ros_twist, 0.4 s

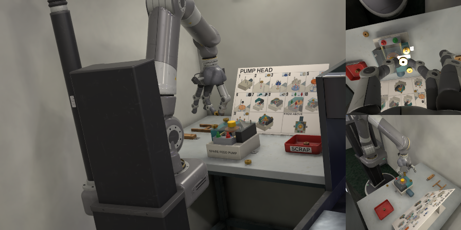R 556 27 177, 0 1 -100, 40 92 1, 20, tips 0 -23 175, 30 99 175, 0 20 177, -30 96 176. Camera -987 -661 597, 84 48 -24, 46 -87 -16

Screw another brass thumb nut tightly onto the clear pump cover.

twist: {linear: {x: 0.078, y: -0.159, z: 0.025}, angular: {x: 0.00, y: -0.01, z: 1.52}}
gripper: {position: 0.005}
thumb: {thumb_x: 0.000, thumb_y: 0.000, thumb_z: 0.000}
index: {index_x: 0.000, index_y: 0.000, index_z: 0.000}
middle: {middle_x: 0.000, middle_y: 0.000, middle_z: 0.000}
ring: {ring_x: 0.000, ring_y: 0.000, ring_z: 0.000}
